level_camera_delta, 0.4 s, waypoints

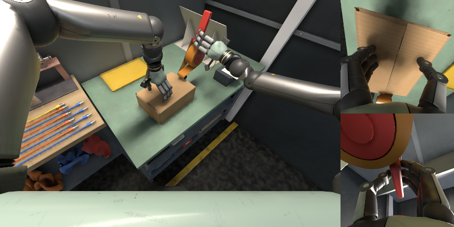R 141 317 655, -63 -16 76, -67 -38 -64, 16, tips 0 -18 144, 23 14 146, 0 15 146, -23 16 146. L -63 500 477, 2 100 -1, -81 2 58, 92, tips 0 56 145, 23 -54 146, 0 -54 146, -23 -54 147. Base. Head 0 55. Camera 622, 0 82 57, 100 0 0

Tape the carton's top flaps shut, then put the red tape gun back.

R486512489510501486485t500532482i500487495m500484494r500480492 L498508500498501500504t500505500i500500501m500500500r500498500 B500500500
